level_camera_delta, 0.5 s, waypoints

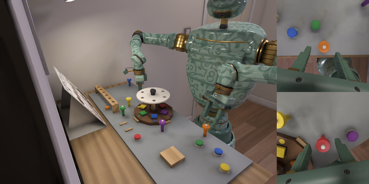R -13 472 954, 0 100 0, -5 0 100, 54. L 290 437 592, -27 96 -9, -32 0 95, 54. Base. Camera 550, -2 45 89, 100 5 0

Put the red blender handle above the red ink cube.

R500501500499500499466 L500500500 B500500500
